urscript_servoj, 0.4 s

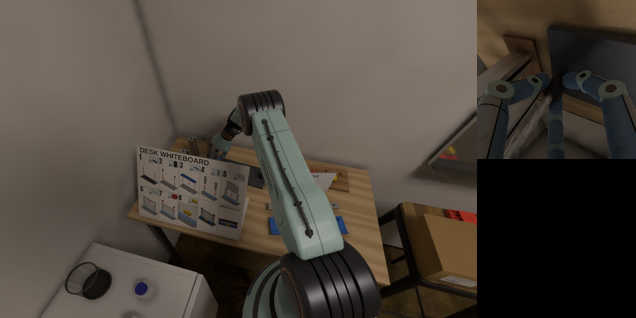R joints 28 67 65 45 52 121, 616 -186 51, 27 45 -85, -96 6 -27, 20, tips 0 -17 147, 15 8 146, -18 9 148. Torso joints 315. Base. Camera 28 158 805, 50 -44 -75, -66 -75 0
servoj([0.4852, 1.1724, 1.1292, 0.7811, 0.9076, 2.1107])
rq_move(219)
set_thumb([0.000, -0.017, 0.147])
set_index([0.015, 0.008, 0.146])
set_middle([-0.018, 0.009, 0.148])
set_torso([0.315])
set_base([0.000, 0.000, 0.0000])

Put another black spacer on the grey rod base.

servoj([0.5325, 0.9915, 1.2752, 0.7081, 0.9073, 2.1980])
rq_move(107)
set_thumb([0.000, -0.052, 0.146])
set_index([0.045, 0.026, 0.147])
set_middle([-0.048, 0.027, 0.146])
set_base([0.000, 0.000, 0.0001])
